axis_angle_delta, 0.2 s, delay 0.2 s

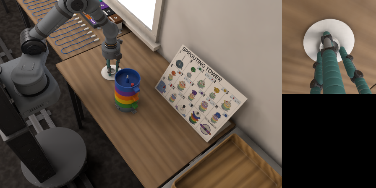R 493 9 22, 0 0 -100, -91 41 0, 46. Base. Camera -23 -810 1092, 41 44 -80, 79 -61 8

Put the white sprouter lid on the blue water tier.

position: -0.1 -0.2 3.6; rotation: 0.43 0.43 -0.79 0.1; gripper: 4.0
base: 0.0 0.0 0.0
